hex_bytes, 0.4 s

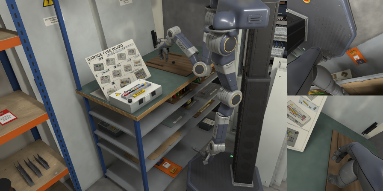R 82 635 1602, 0 100 -1, -49 1 87, 37, tips 15 20 124, 24 73 126, 6 73 125, -10 40 66, -21 39 60. L 232 1104 1115, -59 38 72, -49 -87 5, 96, tips 15 12 123, 21 -106 124, 4 -106 125, -13 -107 122, -28 -104 102. Base. Camera 1616, -5 50 87, 99 10 0

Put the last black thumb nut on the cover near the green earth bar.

423AB27FD7FB805ADF9C48008008008008008008008008008008008008008008007FD800803800800800000800800800800800800800800800800800800800800800800800800
